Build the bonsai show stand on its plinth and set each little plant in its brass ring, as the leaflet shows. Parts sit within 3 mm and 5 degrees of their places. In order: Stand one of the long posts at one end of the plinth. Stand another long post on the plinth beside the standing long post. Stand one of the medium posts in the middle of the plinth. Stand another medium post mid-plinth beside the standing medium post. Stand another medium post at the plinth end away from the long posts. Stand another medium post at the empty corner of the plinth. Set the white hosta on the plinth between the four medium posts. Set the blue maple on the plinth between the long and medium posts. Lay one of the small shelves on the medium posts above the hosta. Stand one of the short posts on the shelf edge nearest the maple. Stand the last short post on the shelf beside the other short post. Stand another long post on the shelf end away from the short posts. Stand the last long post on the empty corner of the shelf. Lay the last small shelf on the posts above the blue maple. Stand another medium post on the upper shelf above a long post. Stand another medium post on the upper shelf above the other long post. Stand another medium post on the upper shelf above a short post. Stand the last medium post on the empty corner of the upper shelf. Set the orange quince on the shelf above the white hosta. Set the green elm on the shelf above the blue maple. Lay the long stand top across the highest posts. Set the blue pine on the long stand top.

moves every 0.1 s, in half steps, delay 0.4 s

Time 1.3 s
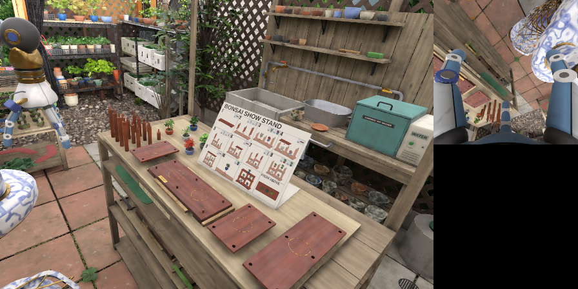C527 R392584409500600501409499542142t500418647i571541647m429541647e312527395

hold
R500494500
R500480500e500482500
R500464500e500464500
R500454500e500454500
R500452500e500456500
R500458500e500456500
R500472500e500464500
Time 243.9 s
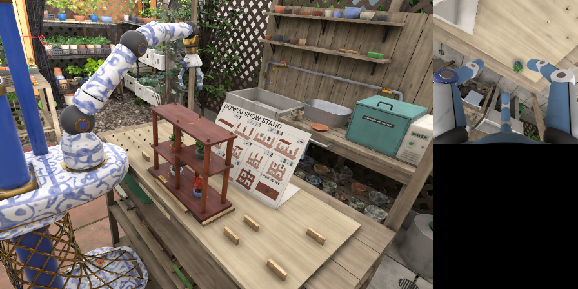C527 R475589573510599496434510574084t500450646i543525647m456525646e427537506

R493602554506500500500
R495588546506498500500
R495564530
R498542514
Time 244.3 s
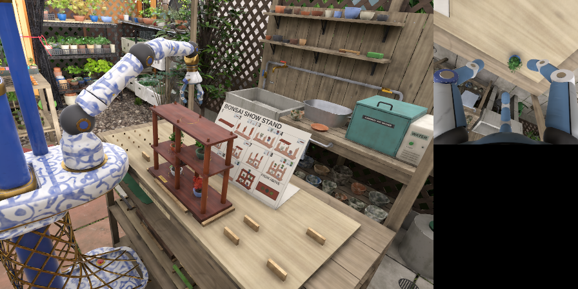C527 R475612587510599499434507575084t500450646i543525647m456525646e430548516

R500524506503500500500
R502514501
hold
hold
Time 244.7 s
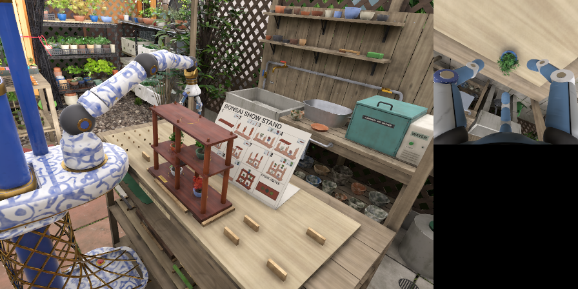C527 R474627594510600501434506575084t500450646i543525647m456525646e431556521

hold
hold
R500510500
R500524500
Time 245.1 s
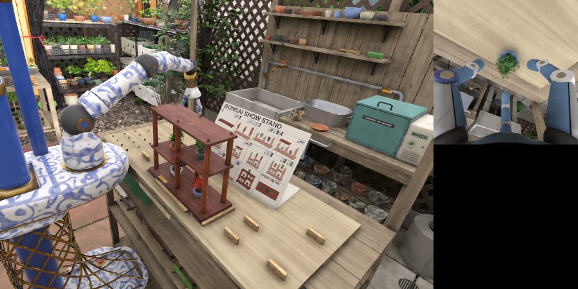C527 R474629594510599502434505575084t500450646i543525647m456525646e431556521

R502546501
R500562500t500503500i498498500m503499500
R500566500t500505500i496497500m504498500
R500558500t500508500i493496500m507496500
R500548500t500511500i490494500m510494500
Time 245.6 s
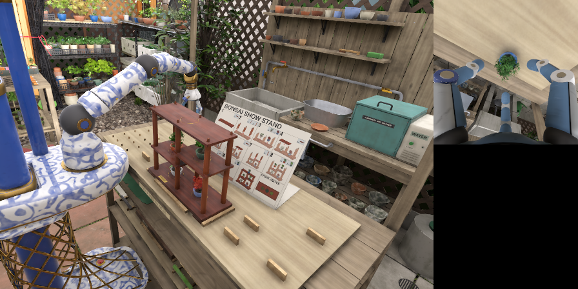C527 R474634594510599502434505575084t500450646i543525647m456525646e432557521

R500536500t500512500i490494500m510494500
R500522500t500512500i490494500m510494500
R500510500t500512500i489494500m510494500
R500504500t500505500i496498500m504497500
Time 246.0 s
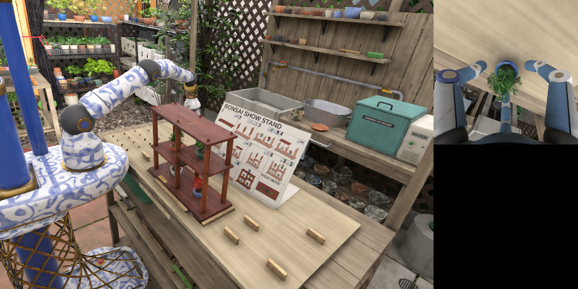C527 R474646594510599502434505575069t500458646i537521647m463522647e433562523

Rt500504499i495497498m505497498
Rt500506497i492495496m509495496
Rt500509497i487493495m513493495
Rt500509497
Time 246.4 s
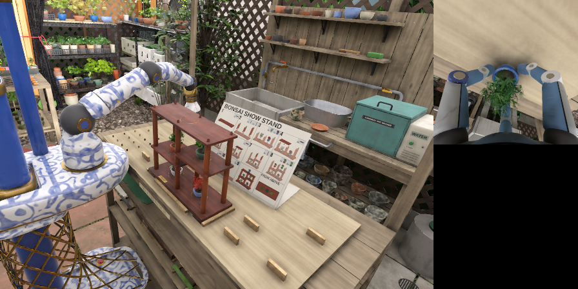C527 R474649594510599502434505575045t500470647i526515647m473516647e433563523

Ri489494496m511494496
hold
hold
R500488497
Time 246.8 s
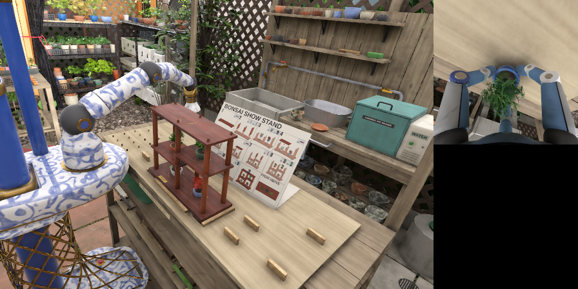C527 R474650594510599502434505575040t500472646i524513645m475514645e433563523

R501474496
R500448487500506500500
R501424474500512500500
R503398463500516500500
R504382456500518500500
R502376454500518500500
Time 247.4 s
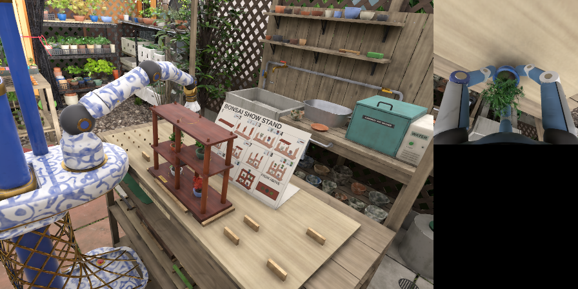C527 R474646594510599502434505575040t500473646i524513645m475514645e433560522

R502374452500518500500
R502374452499520502500m510493496
R504374453499520502500
R503374450499520502500
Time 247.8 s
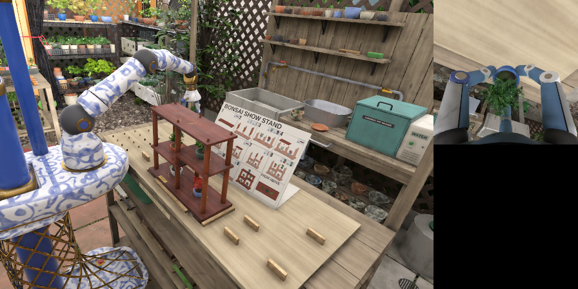C527 R475625586511599501444505582040t500473646i524513645m475514645e430545513

R503376444499520502500
R504384432499522502500
R505396417500524500500
R507414400498526499500
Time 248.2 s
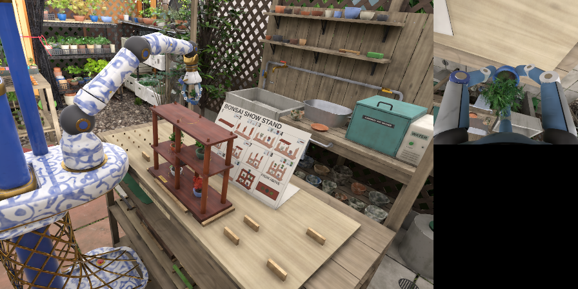C527 R475599576511599500455505589040t500472646i524513645m475514645e426536506

R507430387497526500500
R509452376499526502500
R509472370499526502500
R509486365499524502500
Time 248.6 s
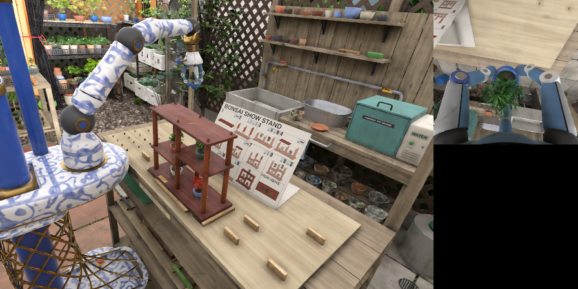C527 R476576561510599499470504595040t500472646i524513645m475514645e421527496

R507494366499524502500
R509498367499524502500
R509500367497524500500
R509500367497522500500
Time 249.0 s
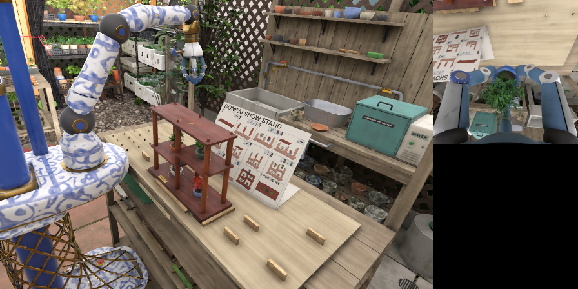C527 R478567535510599496488505599040t500472646i524513645m475514645e412518480

R509500365500522500500
R509502365500522500500
R507502366499522502500
R507504369497520500500
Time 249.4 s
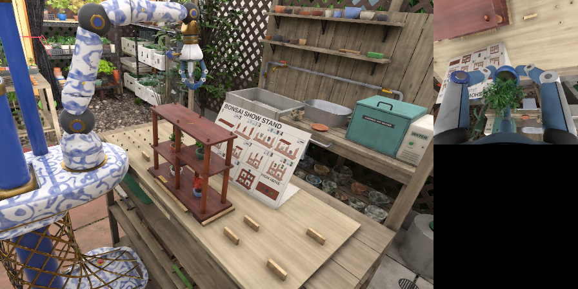C527 R480567507509599495506505600040t500472646i524513645m475514645e403513470

R508504372497520500500
R506504392497516500500
R507504416497512500500
R503512450497508500500
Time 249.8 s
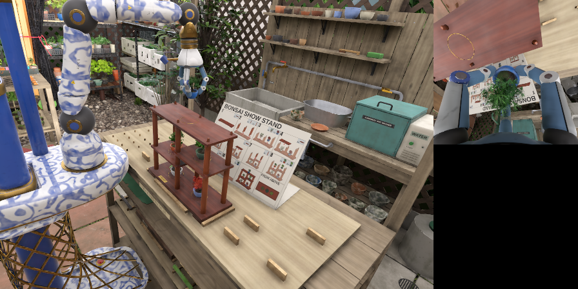C527 R481568479508600494521504598040t500472646i524513645m475514645e397512464

R501518477
R501518496
R501512498500500500500
R500508500
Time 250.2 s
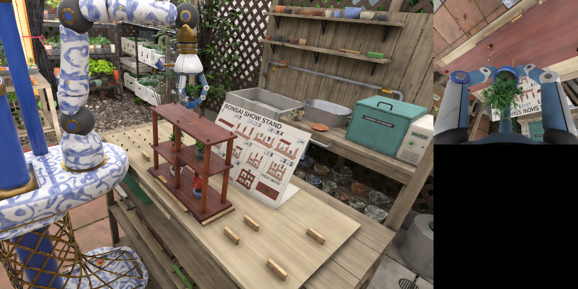C527 R483569458507599493531505595040t500472646i524513645m475514645e398512462

hold
hold
hold
R502508501
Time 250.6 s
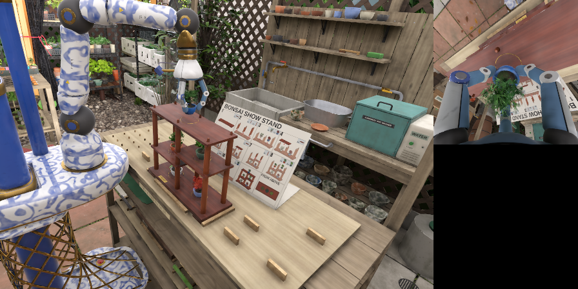C527 R483572457507599492532505595040t500472646i524513645m475514645e398512462

R503518503498500499500
R505526504
R503526503497500500500
R502520501
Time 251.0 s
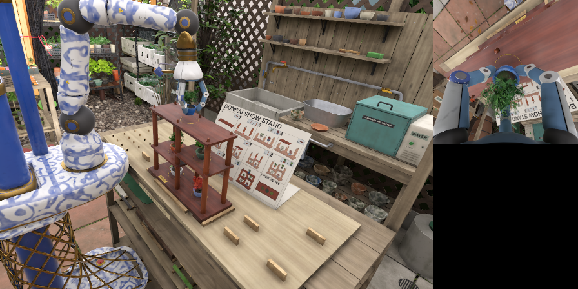C527 R483573457507599492532505595040t500472646i524513645m475514645e398512462

R502512501
R500506500
Ri491494497m510495497
hold
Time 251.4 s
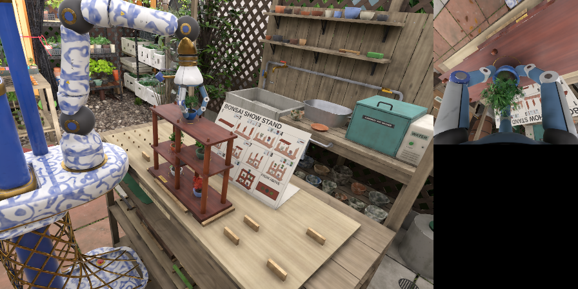C527 R484577457507599491532506594040t500472646i524513645m475514645e398512463

hold
R500498500t500504499i496497499m505498499
R500496500t500499500i499500500m500499500
Ri501500500m499500500
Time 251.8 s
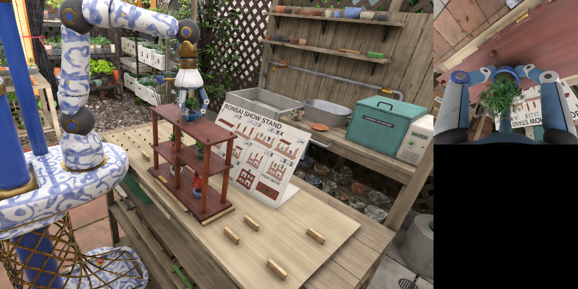C527 R484579457507599491532507594038t500473646i523513645m475513645e398512463

Rt500498500i501501500m499500500
Rt500498500i502501500m498501500
Rt500498500i502501500m498501500
Rt500491500i508505500m492505500
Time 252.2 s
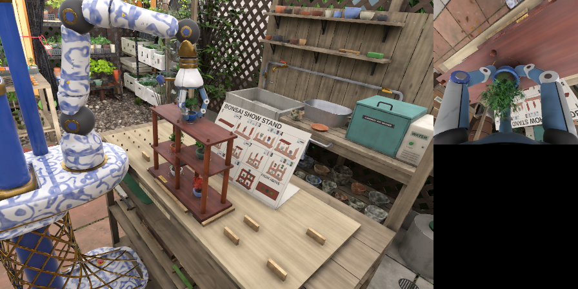C527 R484579457507599491532507594041t500471646i524513645m474514646e398512463

Ri508505501
Rt500493501i507505501m495504501
hold
R500498500t500497500i503502500m498502500
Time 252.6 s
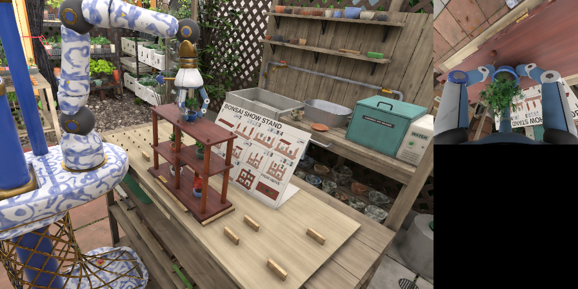C527 R484578457507599491532507594048t500468646i527515646m471515646e398512463

R500488500t500492500i507504500m493504500
R500474500t500490500i510505500m491506500
R500448500
R500426500i505503500
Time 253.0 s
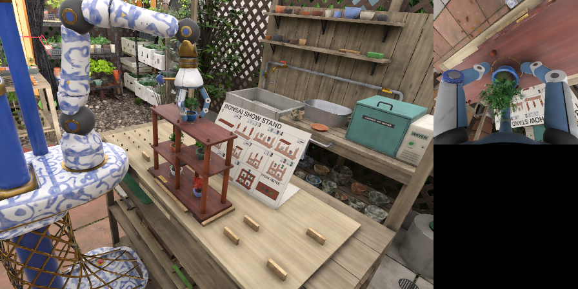C527 R484578457507599491532507594063t500460647i534520646m466519647e398512463

R497426503m498501500
R492442509t500499500
R475456529
R456466551
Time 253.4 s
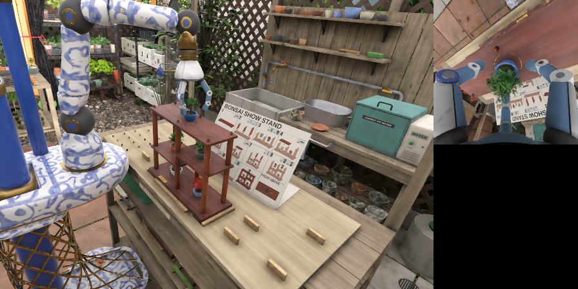C527 R484568457507599491532507594082t500451647i543524646m458525647e398512463

R433474574
R420478589
R413480597502500501500
R412478599
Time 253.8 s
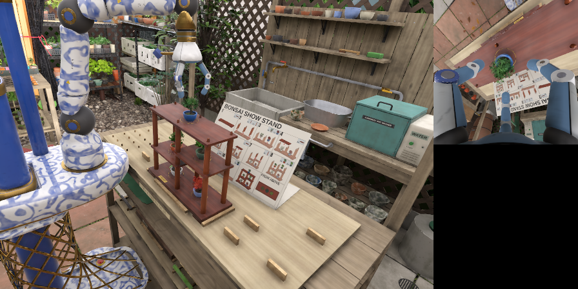C527 R480559461507599491532507594084t500450647i543525646m457525647e397512463

R416478594
R424480585502500501500e467502501
R442484564
R463488542
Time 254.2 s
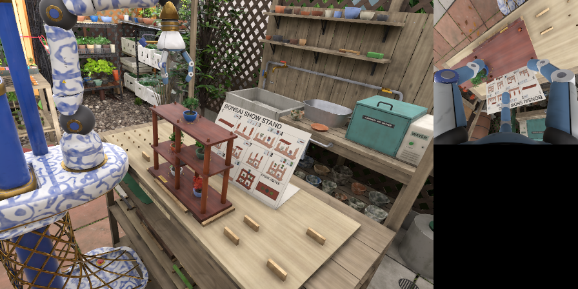C527 R461554482508599490532507594084t500450647i543525646m457525647e382511462

R479492524
R487496515
hold
hold
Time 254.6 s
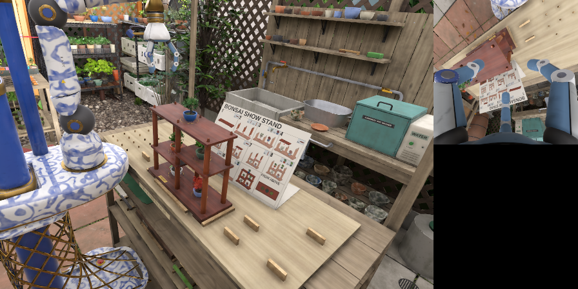C527 R448550496508599490532507594084t500450647i543525646m457525647e377511462

hold
hold
hold
hold
